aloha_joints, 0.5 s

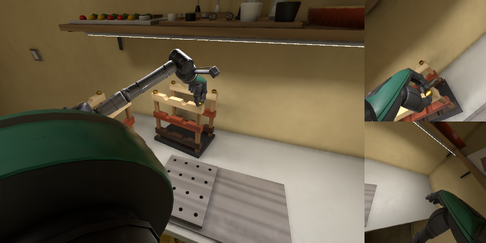R joints 73 28 -42 112 48 -116 54, 464 -92 423, 0 0 -100, 100 0 0, 96, tips 15 -12 123, 21 106 124, 4 106 125, -13 107 122, -28 104 102. L joints 4 72 16 96 53 -73 28, 472 564 295, 7 4 -100, -89 -46 -8, 14, tips 16 -32 124, 24 -63 125, 6 -60 124, -10 -43 56, -22 -41 51. Torso joints 387. Base. Head 56 33. Camera 58 74 616, 47 69 -55, 82 -57 -1
[0.064, 1.250, 0.275, 1.683, 0.929, -1.271, 0.489, 0.15, 0.016, -0.032, 0.124, 0.024, -0.063, 0.125, 0.006, -0.060, 0.124, -0.010, -0.043, 0.056, -0.022, -0.041, 0.051, 1.272, 0.483, -0.733, 1.960, 0.834, -2.019, 0.936, 1.00, 0.015, -0.012, 0.123, 0.021, 0.106, 0.124, 0.004, 0.106, 0.125, -0.013, 0.107, 0.122, -0.028, 0.104, 0.102, 0.387, 0.000, 0.000, 0.000, 0.969, 0.570]

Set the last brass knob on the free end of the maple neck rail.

[0.064, 1.250, 0.274, 1.683, 0.929, -1.270, 0.490, 0.19, 0.016, -0.031, 0.124, 0.024, -0.065, 0.126, 0.006, -0.063, 0.124, -0.010, -0.044, 0.055, -0.021, -0.041, 0.052, 1.272, 0.482, -0.733, 1.960, 0.833, -2.019, 0.936, 1.00, 0.015, -0.012, 0.123, 0.021, 0.106, 0.124, 0.004, 0.106, 0.125, -0.013, 0.107, 0.122, -0.028, 0.104, 0.102, 0.387, 0.000, 0.000, 0.000, 0.968, 0.570]
